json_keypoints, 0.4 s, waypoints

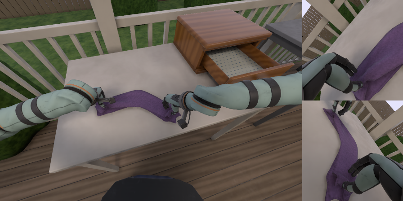R 454 -62 815, 1 1 -100, 76 64 1, 23, tips 13 21 104, 17 57 105, 4 57 105. L 481 230 818, 0 0 -100, -95 -33 0, 22, tips 13 -22 104, 18 -57 105, 4 -57 105. Base. Head 2 41. Camera 209 4 1244, 56 3 -83, 4 -100 -1
{"right": {"points": [453.7, -62.4, 934.8, 438.0, -75.3, 814.6, 470.6, -47.8, 815.0], "thumb": [12.6, 21.5, 104.3], "index": [17.4, 56.8, 105.1], "middle": [3.8, 56.6, 105.0]}, "left": {"points": [480.8, 229.3, 938.3, 460.5, 222.7, 818.3, 500.5, 236.5, 818.3], "thumb": [12.7, -21.9, 104.4], "index": [17.7, -56.6, 105.3], "middle": [3.7, -57.0, 104.7]}, "base": [0.0, 0.0, 0.000], "head": [0.038, 0.714]}

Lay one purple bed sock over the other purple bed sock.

{"right": {"points": [471.7, -94.2, 995.7, 446.3, -112.8, 875.4, 498.3, -74.1, 876.0], "thumb": [12.6, 8.4, 104.3], "index": [17.4, 70.2, 105.1], "middle": [3.7, 69.9, 105.0]}, "left": {"points": [477.8, 203.9, 985.3, 445.8, 199.8, 865.4, 509.3, 208.5, 865.3], "thumb": [12.7, -8.7, 104.4], "index": [17.7, -69.9, 105.3], "middle": [3.7, -69.3, 104.9]}}
